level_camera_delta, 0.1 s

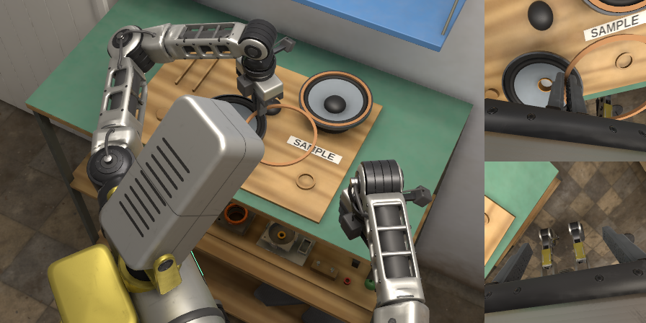R 184 1073 550, 0 100 0, 43 0 -90, 110. L 9 1146 920, 1 100 1, 52 0 -85, 6. Base. Camera 1279, -2 83 56, 100 3 0

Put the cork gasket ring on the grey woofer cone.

R500500500 L456504526500500500499 B500500500
